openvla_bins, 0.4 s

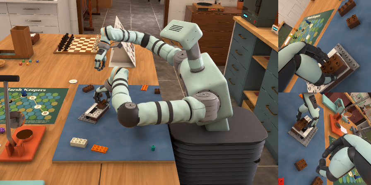R -207 -120 1420, -3 87 49, -47 42 -77, 0, tips 15 31 91, 15 48 92, 5 36 62. L -182 50 1315, -4 87 49, 94 20 -28, 26, tips 13 -19 104, 21 -56 106, 5 -57 105. Base. Camera 775, 3 -87 -50

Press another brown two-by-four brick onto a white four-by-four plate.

128 128 128 128 128 128 0 128 128 128 128 128 128 128 128 128 128 131 130 128 128 128 35 128 128 128 128 128 128 128 128 128 128 128 128
